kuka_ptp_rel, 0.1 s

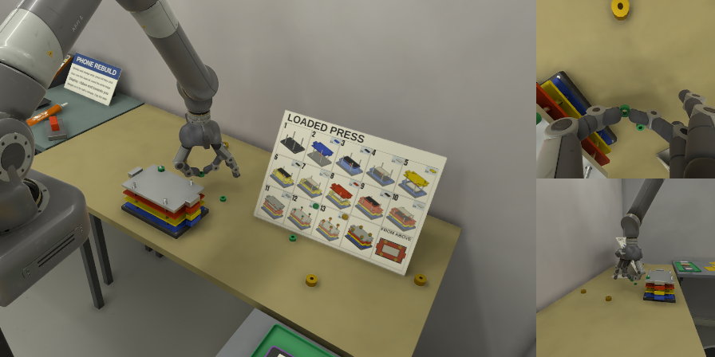R joints -9 52 -12 98 8 36 18, 627 -3 58, 2 -1 -100, 76 -64 2, 10, tips 0 -18 159, 30 95 176, 0 14 160, -30 95 176. Torso joints 856. Base. Camera -243 -576 794, 75 31 -58, 43 -90 7

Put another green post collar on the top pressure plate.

PTP_REL {A1 0.13, A2 -2.91, A3 -0.35, A4 2.78, A5 -0.35, A6 0.23, A7 -0.46}
GRIP(0.0)
